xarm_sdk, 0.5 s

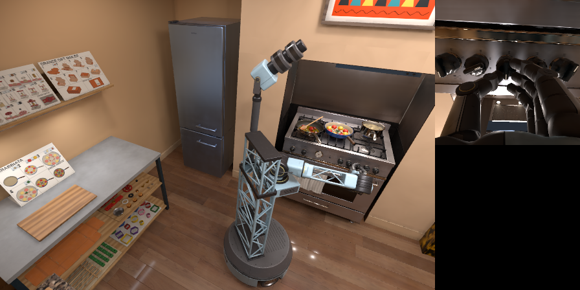R 945 94 -9, 68 73 -1, -73 68 0, 15, tips 0 -20 177, 30 13 179, 0 18 179, -30 10 178. Base. Camera -669 -1003 1288, 23 79 -57, 96 -28 0
arm.set_servo_cartesian([944.5, 94.3, -8.7, 156.3, 89.5, -156.7])
arm.set_gripper_position(84)
arm.move_thumb(0.0, -20.5, 176.7)
arm.move_index(30.3, 13.0, 179.5)
arm.move_middle(0.0, 17.9, 178.6)
arm.move_ring(-30.3, 9.6, 178.4)
base.move(0.0, 0.0, 0.0)

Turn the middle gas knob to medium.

arm.set_servo_cartesian([944.4, 97.0, -8.9, -90.0, 73.9, -43.3])
arm.set_gripper_position(3)
arm.move_thumb(0.0, 5.7, 165.1)
arm.move_index(30.3, -2.9, 173.0)
arm.move_middle(0.0, 4.2, 173.8)
arm.move_ring(-30.3, -0.7, 173.1)
base.move(0.1, 0.0, 0.0)
